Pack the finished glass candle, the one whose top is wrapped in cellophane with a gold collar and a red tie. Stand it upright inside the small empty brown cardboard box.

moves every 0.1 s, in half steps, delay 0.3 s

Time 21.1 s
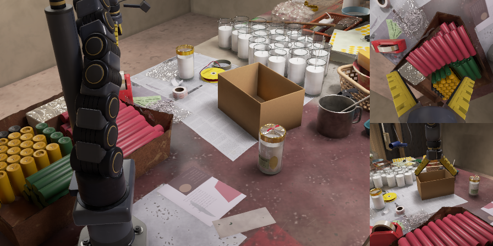C532 R446613545500600499503499400088e446552498

hold
R514502499
R536502497
R562502494
R586504490
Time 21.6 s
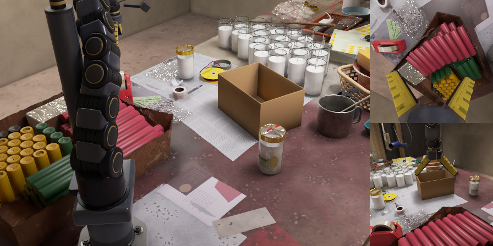C532 R446613545500600499504499400088e446552498

R599506485501498496500
R601508483502492491500
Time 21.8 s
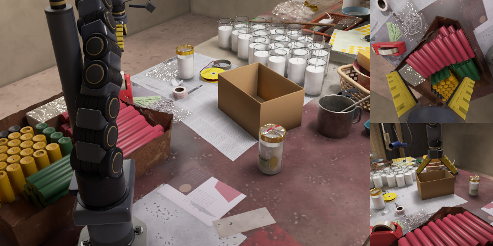C532 R451613544500600499504499400088e448552498

R600510479504488489500
R597514475506488487500
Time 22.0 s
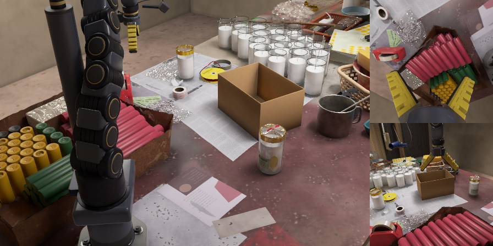C532 R462614543500600499504499400088e454551497

R596516469505486485500
R596518467505486485500
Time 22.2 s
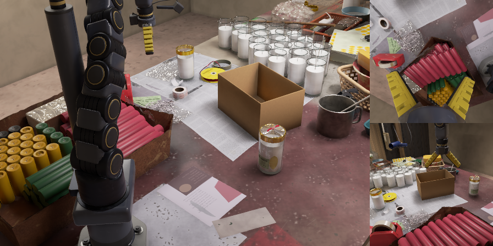C532 R473615541504600501508500400088e459551496

R593522466503486485500
R591524464503486485500
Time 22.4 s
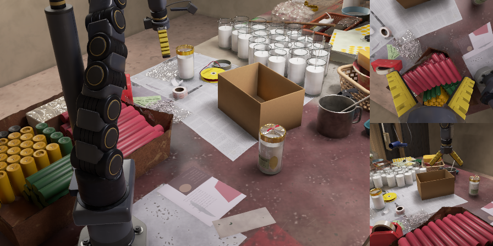C532 R484616538509600503513502401088e463550494

R590526460505486485500
R588526459505486485500
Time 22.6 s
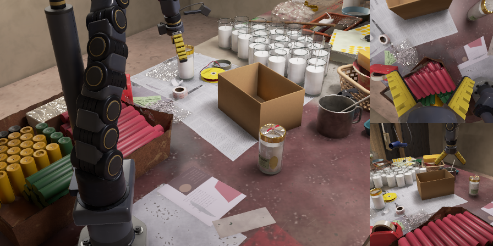C532 R494619534514599506518503402088e467550491

R585532455505486485500
R583534454505486483500
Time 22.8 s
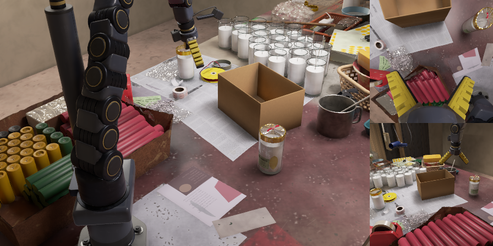C532 R504622530519598508524503403088e472550489

R582538452505486485500
R580540452505486485500
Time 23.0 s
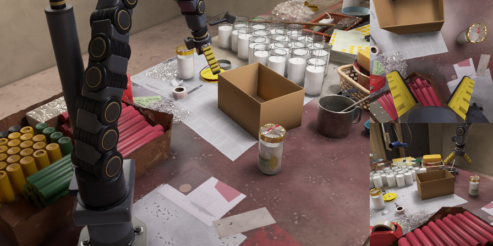C532 R514625525524596511529504404088e477551486

R576544449503486485500
R573546447505486485500
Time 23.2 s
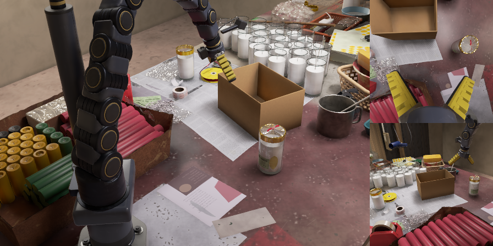C532 R523629520529595515535504406088e482552483

R571552446505486485500
R567554446505488485500
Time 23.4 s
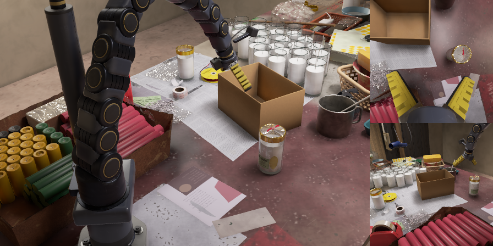C532 R532633514533593518540503409088e488555480

R557552448503488485500
R548550454504488487500
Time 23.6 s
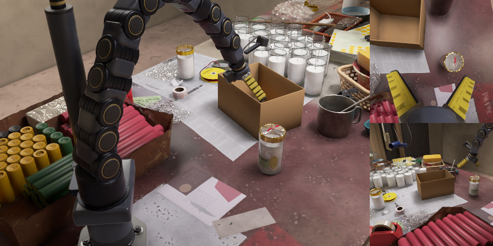C532 R540639508537590522546503411088e494558476

R536540465504492491500
R525530473503494493500
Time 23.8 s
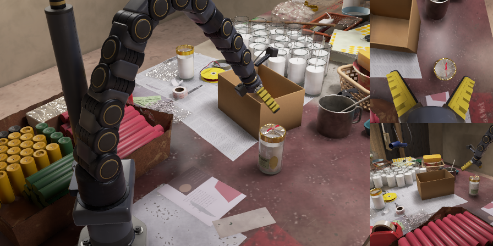C532 R547645503541588525550502413088e501562472

R515518483501496494500
R505508493
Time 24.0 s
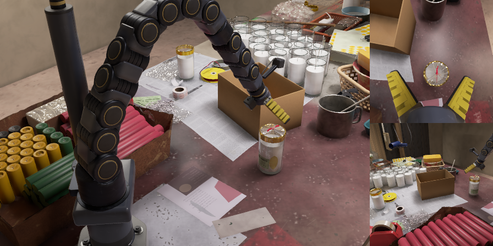C532 R552650498543585529554501416088e507566469

hold
hold
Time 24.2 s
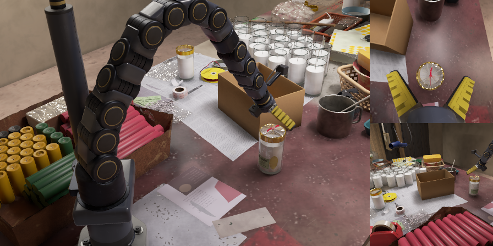C532 R554653495545584530556500417088e510569466

R500504502
R499526504
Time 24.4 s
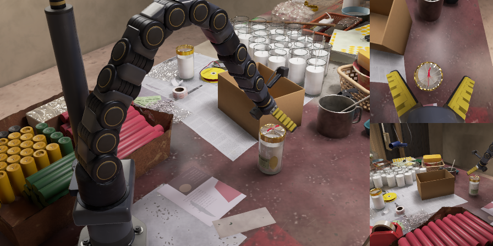C532 R555654495545584530556500417088e511570466

R495546507500500502500
R497548505
R498538502500500500496
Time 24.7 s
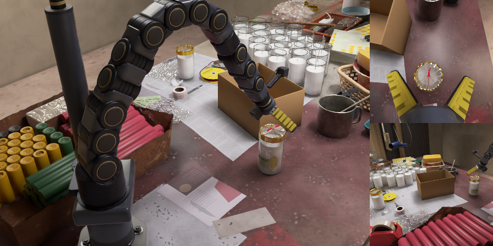C532 R555654495545584530556500417088e511570466

R498524500
R498514500
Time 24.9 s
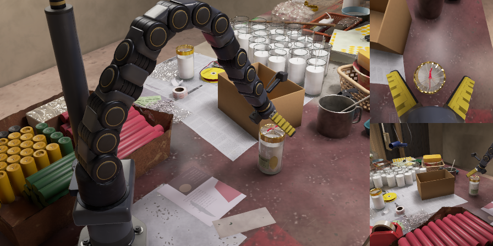C532 R554659496545584530556500417088e512574468

R500506500
hold
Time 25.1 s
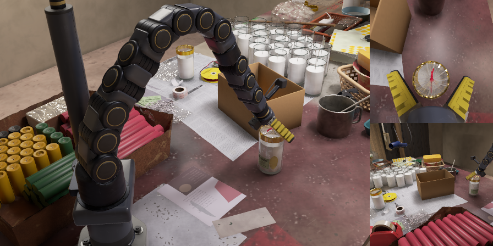C532 R554663496545584530556500417085e513577470

R500500500500500500460
R500500500500500500460
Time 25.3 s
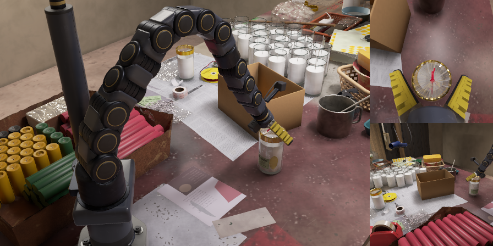C532 R554665496545584530556500417084e513578471

R500500500500500500460
R500500500500500500490
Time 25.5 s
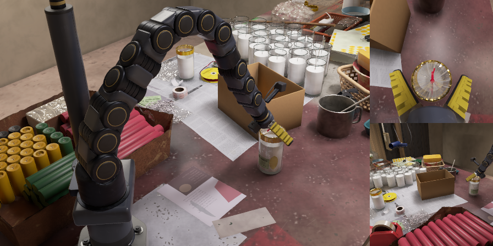C532 R554665496545584530556500417084e513579471

R500500500500500500490
R500500500500500500490
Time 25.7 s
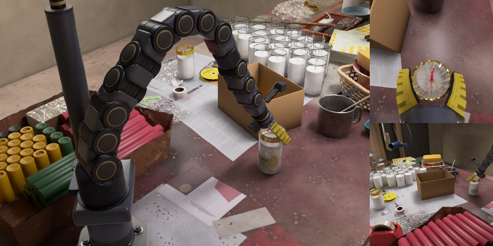C532 R554665496545584530556500417068e513579471

hold
hold
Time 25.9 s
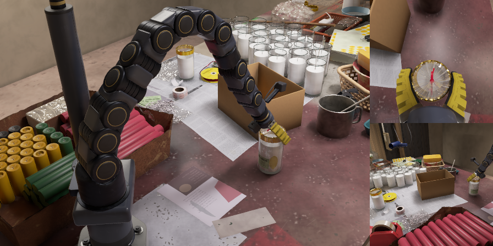C532 R554665496545584530556500417067e513579471

hold
hold
R500494500
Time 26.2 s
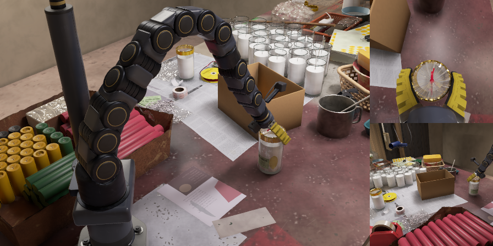C532 R554665496545584530556500417067e513579471

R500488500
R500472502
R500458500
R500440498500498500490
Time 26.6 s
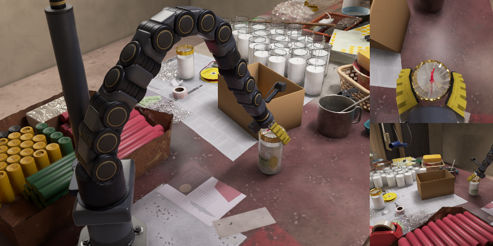C532 R554665496545584530555500417067e513578471

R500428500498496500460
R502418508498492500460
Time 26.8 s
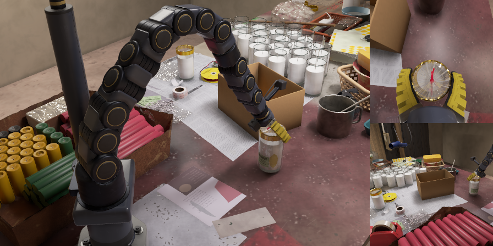C532 R554662496545584530556500417069e513576470

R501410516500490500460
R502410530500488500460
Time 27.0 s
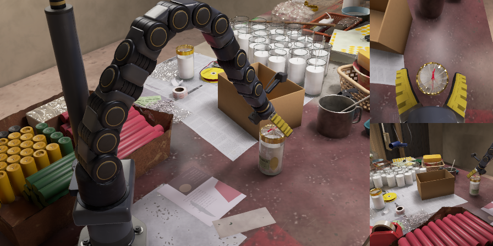C532 R554656496545584531556500417074e511571467

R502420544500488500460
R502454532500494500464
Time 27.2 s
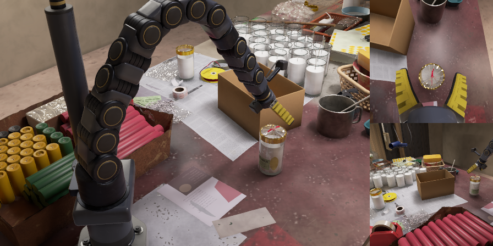C532 R554647497544584531558500419073e509565464

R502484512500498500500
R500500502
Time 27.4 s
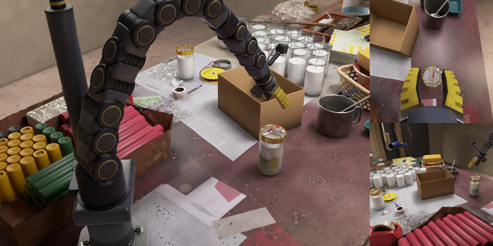C532 R554637500543584533562500422036e507559461

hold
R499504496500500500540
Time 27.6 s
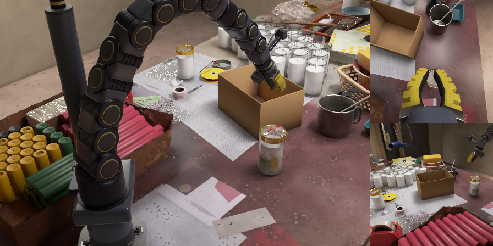C532 R554631504542584535564500423000e507557461

R500516488500502500540
R498536478500506500540
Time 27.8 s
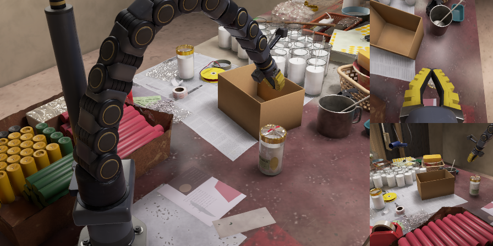C532 R555631504541584535565500424000e507557461

R496558470502510500540
R496570468502510500540
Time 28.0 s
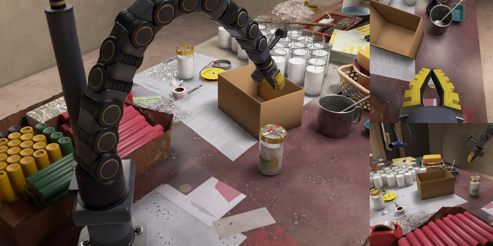C532 R554631504541584535565500424000e507557461

R497568474500508500531
R499556484500506498500
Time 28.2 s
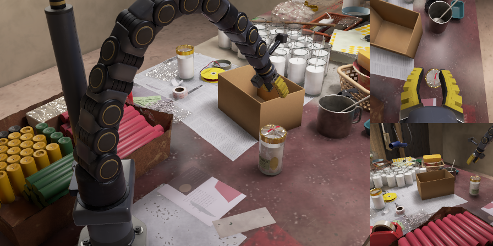C532 R554635502542584534563500422041e507559461

R498546488500506500500
R499532494500504500500
